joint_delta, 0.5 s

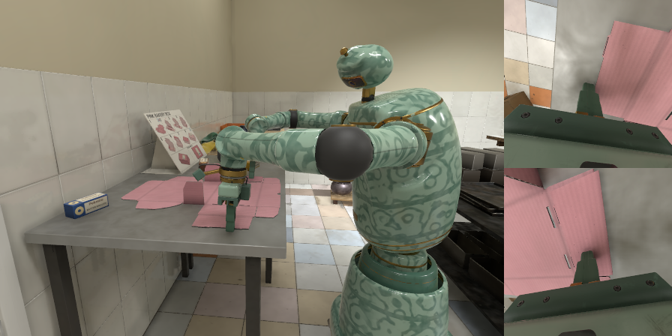R joints 111 45 -93 108 -114 91 36, 547 -156 819, 6 20 -98, 0 -98 -20, 0. L joints 117 57 -101 106 -124 103 17, 551 301 813, 6 6 -100, -1 -100 -6, 0. Torso joints 147. Base. Camera 427 942 1131, 10 -96 -25, -99 -11 0

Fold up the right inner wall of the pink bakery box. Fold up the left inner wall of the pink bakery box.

R493499497497497494501500 L522488512500513526499500 B500500500
